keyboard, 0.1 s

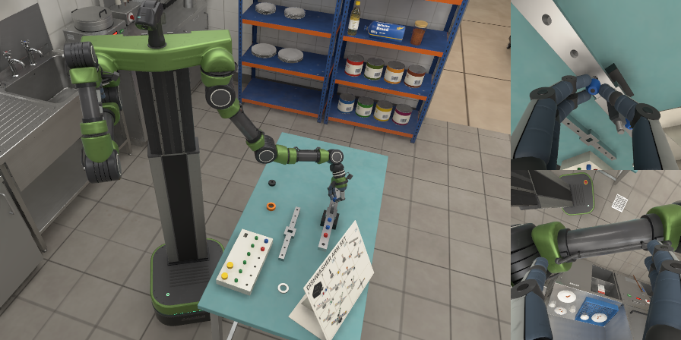R -504 792 1166, 0 100 0, 17 0 -98, 126, tips 0 -75 146, 12 74 147, -12 74 147. L 447 1481 1413, 0 100 0, 51 0 -86, 9, tips 0 12 145, 12 -14 147, -12 -13 147. Base. Camera 2451, 2 68 74, 100 -3 0

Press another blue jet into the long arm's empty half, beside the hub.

L> i1 x9 thumb 0 1 1 index 0 1 -1
